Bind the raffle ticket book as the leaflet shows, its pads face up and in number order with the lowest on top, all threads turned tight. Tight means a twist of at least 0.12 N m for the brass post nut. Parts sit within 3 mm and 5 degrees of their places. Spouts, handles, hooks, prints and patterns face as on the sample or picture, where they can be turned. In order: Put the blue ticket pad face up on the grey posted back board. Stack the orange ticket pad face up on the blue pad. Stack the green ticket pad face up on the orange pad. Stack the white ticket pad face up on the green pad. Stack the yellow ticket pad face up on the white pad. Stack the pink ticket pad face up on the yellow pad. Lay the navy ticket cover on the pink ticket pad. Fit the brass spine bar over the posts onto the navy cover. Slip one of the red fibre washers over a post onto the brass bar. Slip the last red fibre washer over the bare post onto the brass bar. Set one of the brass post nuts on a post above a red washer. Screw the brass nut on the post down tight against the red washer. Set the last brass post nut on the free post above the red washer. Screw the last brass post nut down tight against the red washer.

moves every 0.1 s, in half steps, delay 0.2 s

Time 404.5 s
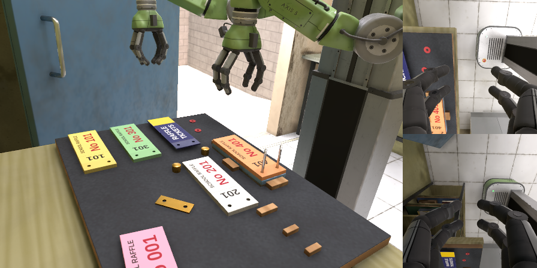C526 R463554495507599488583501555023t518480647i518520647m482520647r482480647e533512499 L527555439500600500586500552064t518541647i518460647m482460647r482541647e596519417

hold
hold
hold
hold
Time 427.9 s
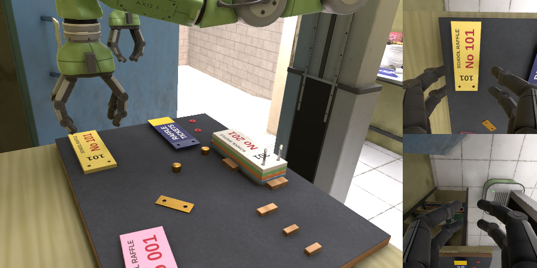C526 R443554503507599488583500555023t518480647i518520647m482520647r482480647e514512508 L451562385501600500586499551064t519540647i518460647m482460647r482540647e526502405

hold
hold
hold
hold
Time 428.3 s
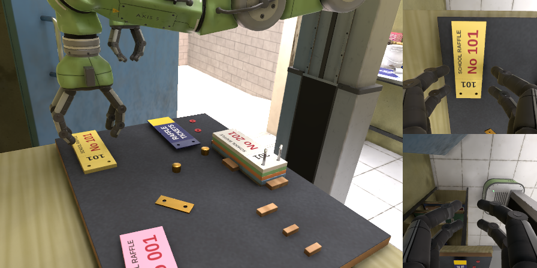C526 R444554503507599488583500555023t518480647i518520647m482520647r482480647e514512508 L450566385500600500586500550064t519540647i518460647m482460647r482540647e526504405

L503508497
L501520498
L501528498502498499500
L501530498
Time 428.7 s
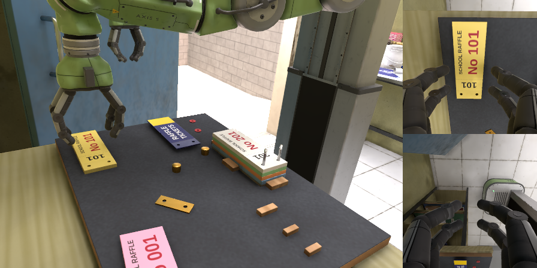C526 R443554503507599488583500555023t518480647i518520647m482520647r482480647e514512508 L450567385499600500586501550064t519540647i518460647m482460647r482540647e526504405

L503528497500498500500
L504522499
hold
hold
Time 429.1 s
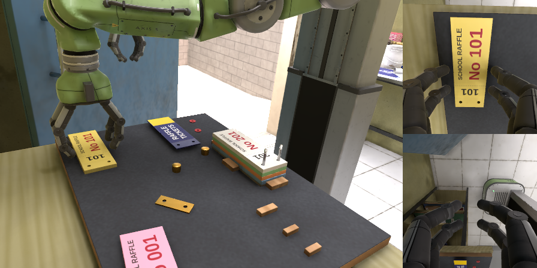C526 R443554503507599488583500555023t518480647i518520647m482520647r482480647e514512508 L450573385500600500586500552064t519540647i518460647m482460647r482540647e525505404

hold
L504500499t500497500i500503500m500503500r500497500
Lt500495500i500505500m500505500r500495500
Lt500495500
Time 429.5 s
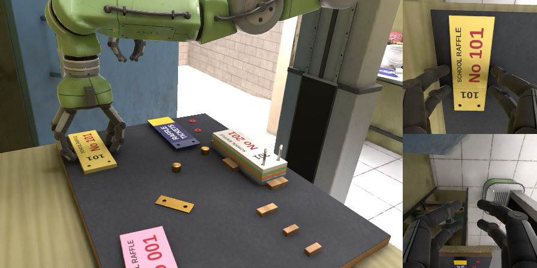C526 R444554503507599488583500555023t518480647i518520647m482520647r482480647e514512508 L450574385500600500586500552064t519540647i518460647m482460647r482540647e525505404

Lt500495500i500505500m500505500r500495500
Lt500499500i500505500m500501500r500499500
Lt500496499i500505499m500505499r500495499
Lt500490498i500514497m500514497r500486497
Lt500484497i500522495m500522495r500478495
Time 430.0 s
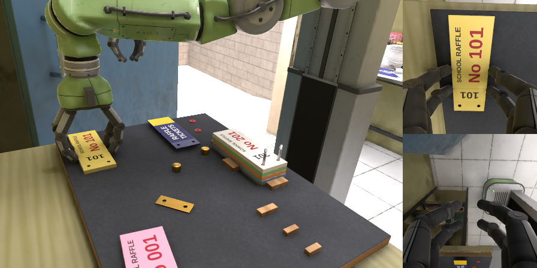C526 R444554503507599488583500555023t518480647i518520647m482520647r482480647e514512508 L450575385500600500586500552054t519535647i518465647m482465646r482535647e525505404

Lt500484496i500523494m500523494r500477494
Lt500486497i500520496m500520496r500480496
Lt500492498i500510498m500510498r500488498
Lt500494499i500511498m500511498r500487498
Lt500493499i500512498m500513498r500485497
L504504501t500492499i500514497m500514497r500484497
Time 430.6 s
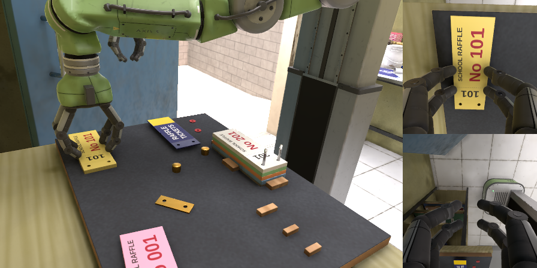C526 R444554503507599488583500555023t518480647i518520647m482520647r482480647e514512508 L450574385500600500586500552041t519529645i518471646m482471645r482531646e524505404

L504494501t500490498i500515496m500515496r500482496
L504482501i500516495m500517495r500481495
L502454499t500489497i500518495m500518495r500480494
L504430501t500488497i500519495m500520495r500478494
L504420501
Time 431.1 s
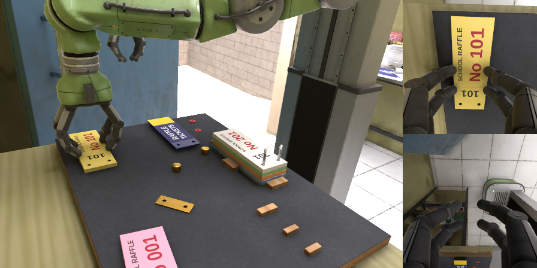C526 R443554503507599488583500555023t518480647i518520647m482520647r482480647e514512508 L450572385500600500586500552041t519528646i518471646m482471646r482531646e525505404

L504424501
L504442499
L504464499
L502484499
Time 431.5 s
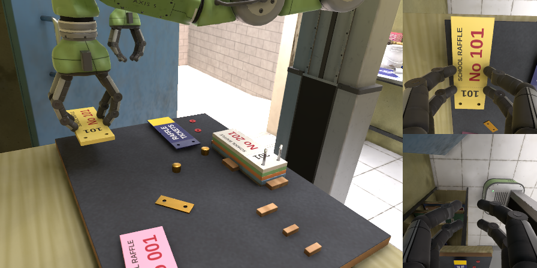C526 R444554503507599488583500555023t518480647i518520647m482520647r482480647e514512508 L450557385499600500586501552041t519528646i518471646m482471646r482531646e525501404

L502494499
hold
hold
hold
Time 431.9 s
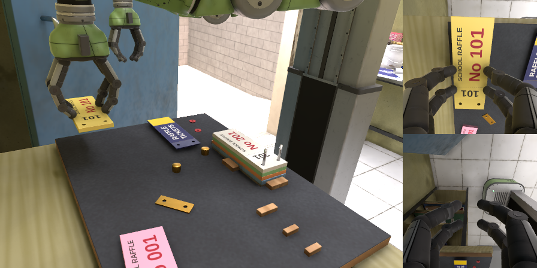C526 R443554503507599488583500555023t518480647i518520647m482520647r482480647e514512508 L450553385500600500586500552041t519528646i518471646m482471646r482531646e524499404

B495508500
B486520500
B478532500
B474536501
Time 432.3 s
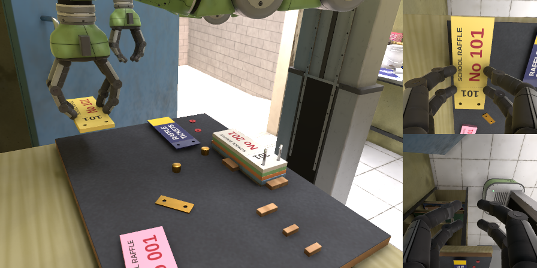C526 R445555502508599488583500555023t518480647i518520647m482520647r482480647e515512507 L451553384500600500586500552041t519528646i518471646m482471646r482531646e525499404

B477533501
B485521501
hold
hold
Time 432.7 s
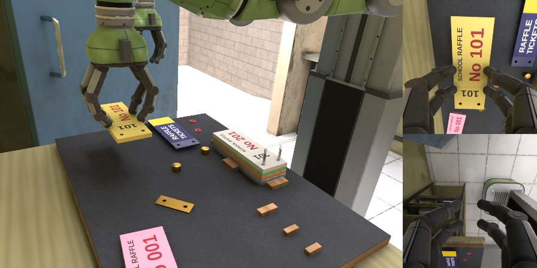C526 R464553493507599489583501556023t518480647i518520647m482520647r482480647e531512500 L470552375499600501585501552041t519528646i518471646m482471646r482531646e542499396

hold
hold
hold
hold
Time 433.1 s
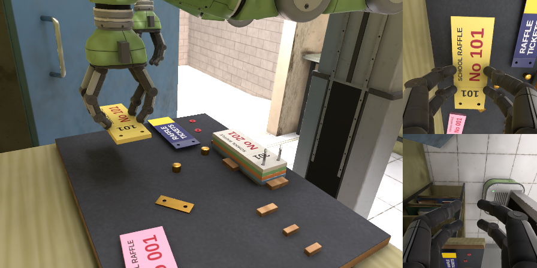C526 R460556495508599488583500555023t518480647i518520647m482520647r482480647e532513499 L466553377501600500586500552041t519528646i518471646m482471646r482531646e543498396

hold
hold
hold
hold
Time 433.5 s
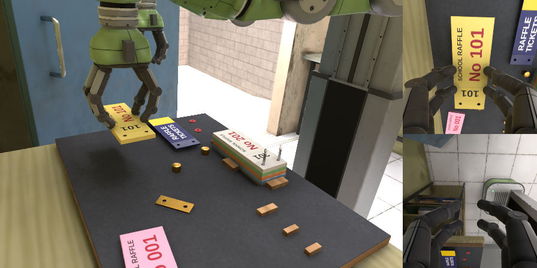C526 R463554493507599489583501556023t518480647i518520647m482520647r482480647e533512499 L470552375499600500585500552041t519528646i518471646m482471646r482531646e543499396

L507500504
L526498503
L549496503
R510494497 L568496503
